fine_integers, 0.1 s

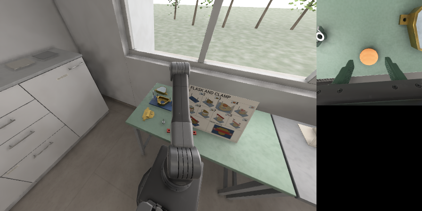R 768 218 898, 0 0 -100, 0 100 0, 69. Base. Camera -94 35 1564, 62 29 -73, 42 -91 0
76793,21825,89806,39,31377,42,6852,0,0,0

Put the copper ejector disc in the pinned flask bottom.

76751,21738,88197,20,31372,44,6852,22,-16,5
